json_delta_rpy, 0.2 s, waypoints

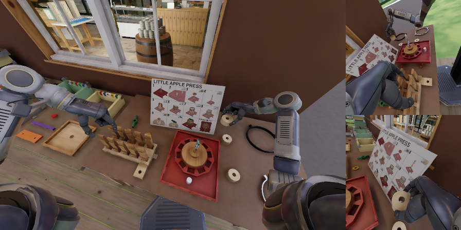R 480 -294 169, -17 43 -89, 92 38 0, 30, tips 15 15 124, 15 74 125, 6 45 62, -10 43 56, -22 42 51. L 349 250 275, -24 -6 -97, -26 97 1, 42, tips 15 -8 124, 15 -86 126, 6 -43 74, -10 -40 66, -22 -39 60. Base. Camera 111 -2 642, 65 -2 -76, -2 -100 0

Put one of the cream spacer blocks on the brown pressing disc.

{"right": {"position": {"x": -55.6, "y": 68.4, "z": 54.0}, "rotation": {"roll": 0.5, "pitch": 0.5, "yaw": 4.0}, "grip": 0.15, "thumb": {"thumb_x": 1.3, "thumb_y": 21.4, "thumb_z": -3.9}, "index": {"index_x": 2.6, "index_y": -20.8, "index_z": -4.8}, "middle": {"middle_x": 0.0, "middle_y": 0.0, "middle_z": -0.1}, "ring": {"ring_x": -0.1, "ring_y": 0.3, "ring_z": -0.3}, "little": {"little_x": 0.4, "little_y": 0.0, "little_z": 0.0}}, "left": {"position": {"x": -0.1, "y": -0.2, "z": 0.3}, "rotation": {"roll": -0.4, "pitch": 0.0, "yaw": 0.5}, "grip": 0.44, "thumb": {"thumb_x": 0.0, "thumb_y": -0.1, "thumb_z": 0.0}, "index": {"index_x": -0.9, "index_y": -0.9, "index_z": -0.1}, "middle": {"middle_x": 0.0, "middle_y": -0.2, "middle_z": -0.5}, "ring": {"ring_x": 0.0, "ring_y": -0.1, "ring_z": 0.1}, "little": {"little_x": 0.2, "little_y": 0.0, "little_z": 0.0}}, "base": {"forward": 0.8, "left": 0.2, "turn_left": 0.0}}
